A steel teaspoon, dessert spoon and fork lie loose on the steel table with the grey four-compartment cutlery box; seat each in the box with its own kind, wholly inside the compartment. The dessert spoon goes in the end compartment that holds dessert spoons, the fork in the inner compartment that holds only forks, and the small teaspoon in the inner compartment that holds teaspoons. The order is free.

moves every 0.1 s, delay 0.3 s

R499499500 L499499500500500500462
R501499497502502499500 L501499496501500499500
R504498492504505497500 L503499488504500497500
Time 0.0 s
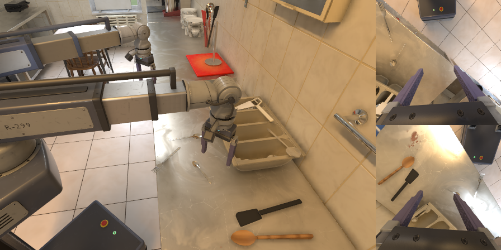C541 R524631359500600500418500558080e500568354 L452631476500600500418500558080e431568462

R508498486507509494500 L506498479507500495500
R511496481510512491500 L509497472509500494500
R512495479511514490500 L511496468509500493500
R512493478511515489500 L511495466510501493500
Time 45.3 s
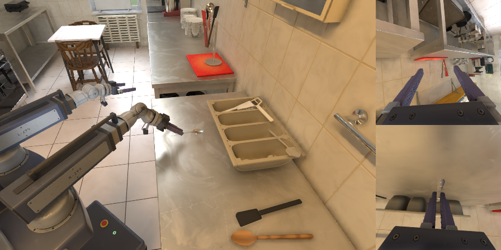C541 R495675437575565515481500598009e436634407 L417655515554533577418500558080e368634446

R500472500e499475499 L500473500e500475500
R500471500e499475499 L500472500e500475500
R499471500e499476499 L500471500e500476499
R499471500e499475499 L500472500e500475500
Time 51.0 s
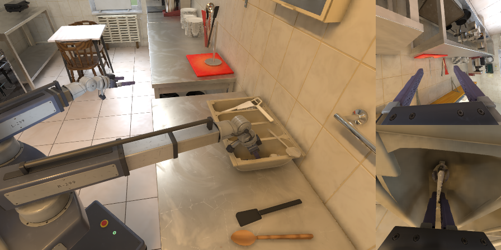C541 R581679398549587509483500599008e527625384 L417646515554534577418500558080e369625446

hold
R499497500500500499500
R496493499501500495500
R493486499502500490500
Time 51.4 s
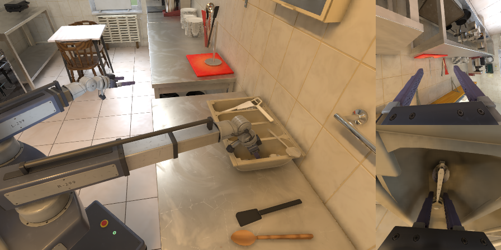C541 R581679398549587509483500599024e527625384 L417646515554534577418500558080e369625446

R489479499503500484500
R487473498503500481500
R484470497503500480500
R480468497504500480500
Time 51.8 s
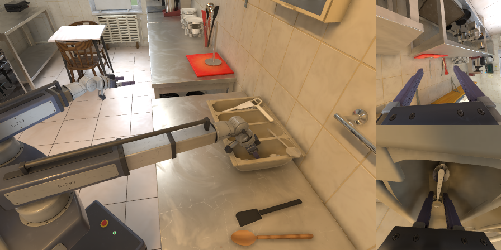C541 R580677398555583510483500599024e522625383 L417646515554534577418500558080e369625446

R473466496504500480500
R465466494503500481500
R456472492502500485500
R449480491502500490540
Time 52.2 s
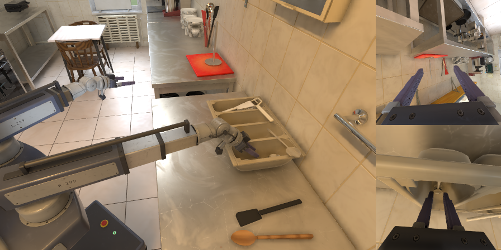C541 R575668397571569512483500599024e505625379 L417646515554534577418500558080e369625446

R446490490501500495540
R444499490500500500540
R445507491499500504540
R450512493499500507540
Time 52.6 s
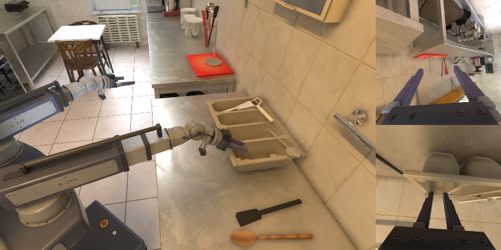C541 R558656394585550515483500599024e482625374 L417646515554534577418500558080e369625446

R463514500499500508540
R477514506499500508540
R485513509499500507500
R489510507499500506500
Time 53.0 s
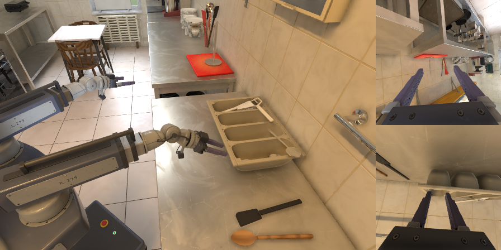C541 R539657391584552515483500599036e462625370 L417646515554534577418500558080e369625446

hold
hold
hold
R500500500
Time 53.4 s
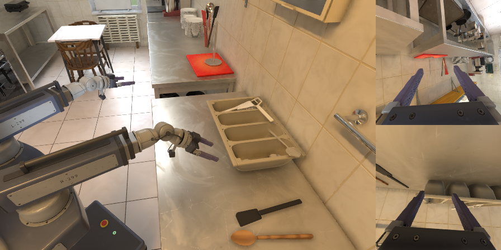C541 R529663393579560514483499599076e459625372 L417646515554534577418500558080e369625446

hold
hold
hold
hold
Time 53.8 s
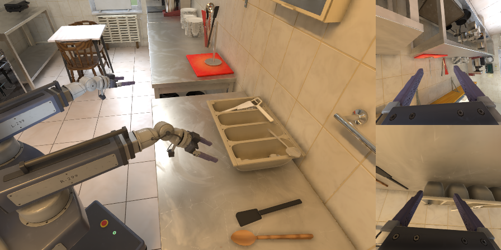C541 R529663394578561514483499599080e459625372 L417646515554534577418500558080e369625446

hold
hold
hold
hold
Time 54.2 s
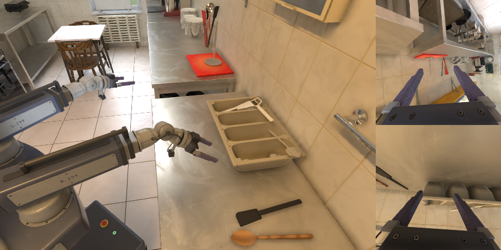C541 R529663394578561514483499599080e459625372 L417646515554534577418500558080e369625446

done
